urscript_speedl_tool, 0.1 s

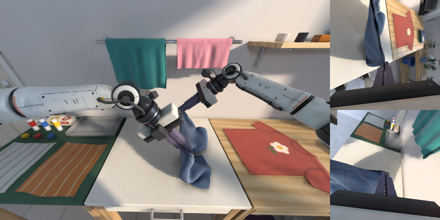R 80 298 461, -67 73 17, 2 -21 98, 3. L 74 313 240, 63 77 -1, 77 -63 -2, 4. Base. Head 0 33. Camera 1314, 0 55 84, 100 0 0

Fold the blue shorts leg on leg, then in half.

speedl(in_tool([0.001, -0.032, 0.154, 0.00, -0.10, -0.05]), a=5) # right
rq_move(251) # right
speedl(in_tool([0.005, -0.162, 0.030, -0.13, 0.00, 0.01]), a=5) # left
rq_move(243) # left
set_base([0.000, 0.000, 0.00])
set_head([0.00, 0.00])
